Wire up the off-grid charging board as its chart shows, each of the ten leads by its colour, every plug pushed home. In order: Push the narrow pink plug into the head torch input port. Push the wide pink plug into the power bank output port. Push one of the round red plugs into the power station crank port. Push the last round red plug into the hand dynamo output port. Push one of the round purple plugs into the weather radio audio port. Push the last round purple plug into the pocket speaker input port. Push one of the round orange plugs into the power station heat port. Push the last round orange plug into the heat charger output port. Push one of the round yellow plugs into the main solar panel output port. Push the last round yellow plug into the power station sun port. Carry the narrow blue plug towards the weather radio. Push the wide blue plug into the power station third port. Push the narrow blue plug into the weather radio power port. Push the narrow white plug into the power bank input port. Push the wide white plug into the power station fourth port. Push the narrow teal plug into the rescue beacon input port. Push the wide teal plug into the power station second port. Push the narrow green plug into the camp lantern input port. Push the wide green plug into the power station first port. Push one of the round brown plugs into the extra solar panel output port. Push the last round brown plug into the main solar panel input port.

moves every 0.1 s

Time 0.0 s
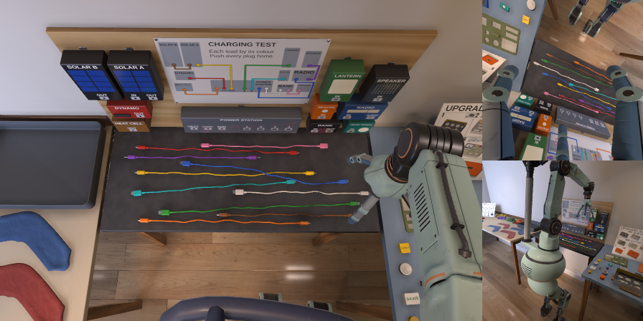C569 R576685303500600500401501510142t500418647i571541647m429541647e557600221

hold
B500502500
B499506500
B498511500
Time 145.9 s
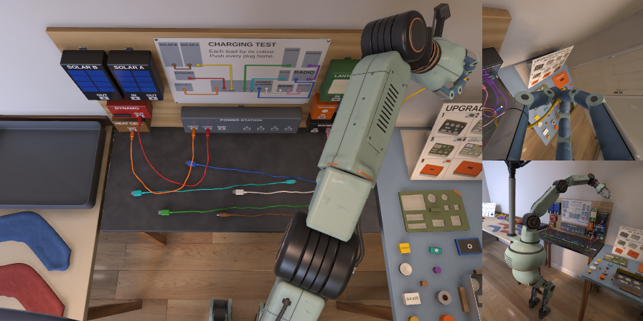C569 R611641349580559513543460419003t500488646i503501642m492509645e527625263

R478500501
R467501502500499500500
R461504505
R456506507500499501500
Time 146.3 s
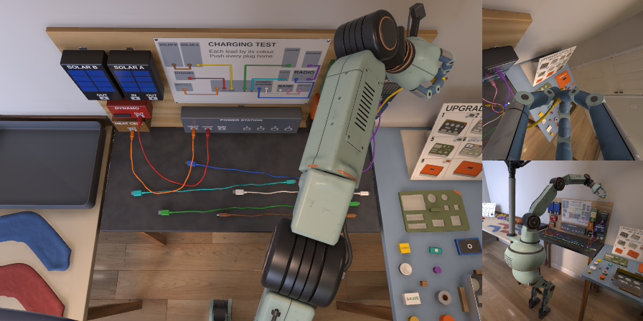C569 R598642350580558514543460419003t500488646i503501642m492509645e521621260

R451509510500498501500
R449508510t500509496i495498497
R449508510499499500500t500508496i496499497
R449508510499498500500
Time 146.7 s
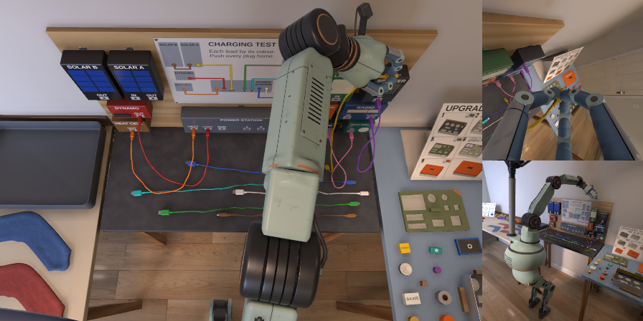C569 R576646355580558516545460420003t500488646i503501642m492509645e512619259

R449509510500498501500i495498497
R448510508500497501500i496498498
R449511507500496500500t500509495i495498497
R449514505500494500500t500508496i496499498
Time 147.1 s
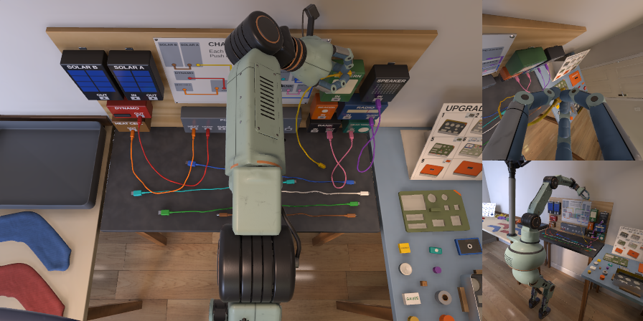C569 R553650359579558520549460423003t500488646i503501642m492509645e504618259

R450516503500493501500
R450519499500491501500
R452520497500489501500i495498497
R452521497499488500500t500510495i493497496m512489491
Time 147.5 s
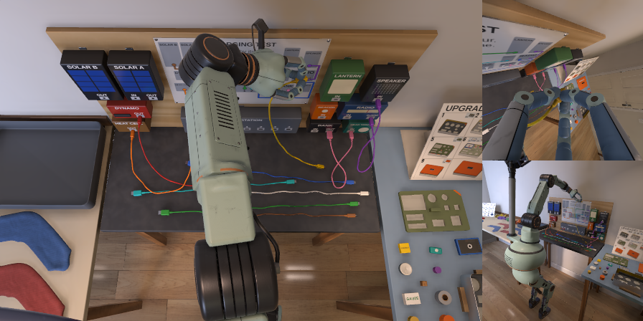C569 R532658359575558530559460430003t500488645i503501642m492509645e498615254

R451521497499487500500t500511494i492496495m514488490
R452522497500487501500t500510495i493497496m512489491
R453522496500488501500t500511494i492496495m514488490
R453521496500488501500t500512493i491496494m515488489
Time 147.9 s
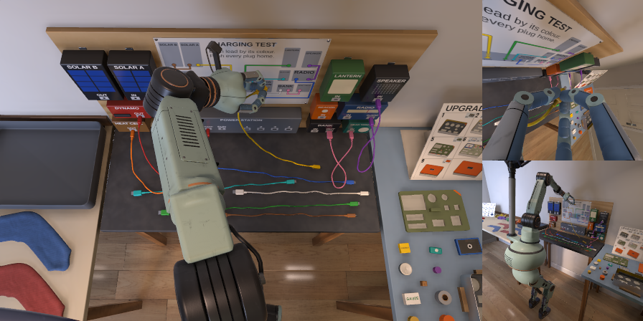C569 R510667358569558544571460442002t500488645i503501642m492509645e493612250

R452522496500488501500
R453522497500486501500t500510495i493497495m513488491
R453523498499485500500t500508496i495497496m511489492
R455522499500484500500t500510495i493496495m513488491
